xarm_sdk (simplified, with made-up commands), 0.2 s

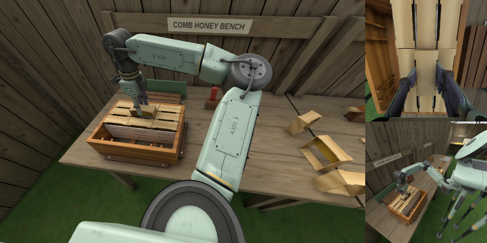R 607 248 155, 0 0 -100, 100 0 0, 40. Base. Head 8 49. Camera 233 11 519, 65 9 -75, 14 -99 0
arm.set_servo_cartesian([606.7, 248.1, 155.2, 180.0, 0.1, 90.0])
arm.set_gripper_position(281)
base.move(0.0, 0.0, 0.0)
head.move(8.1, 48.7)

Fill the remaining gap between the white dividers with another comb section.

arm.set_servo_cartesian([606.8, 247.7, 138.1, 179.9, 0.0, 90.1])
arm.set_gripper_position(247)
